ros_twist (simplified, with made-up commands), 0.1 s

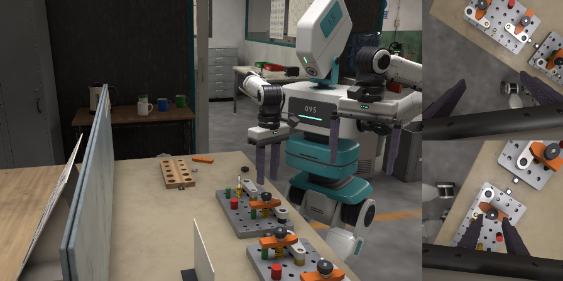R 520 87 1010, 0 1 -100, 99 -16 0, 45. L 499 360 1126, 0 0 -100, 17 -99 0, 128. Base. Camera 1407 741 1476, -67 -68 -30, -71 70 0

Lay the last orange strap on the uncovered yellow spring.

right_twist: {linear: {x: 0.000, y: 0.000, z: 0.000}, angular: {x: 0.00, y: 0.00, z: 0.00}}
right_gripper: {position: 0.045}
left_twist: {linear: {x: 0.000, y: 0.000, z: 0.000}, angular: {x: 0.00, y: 0.00, z: 0.00}}
left_gripper: {position: 0.128}
cmd_vel: {linear: {x: 0.000, y: 0.000}, angular: {z: 0.00}}
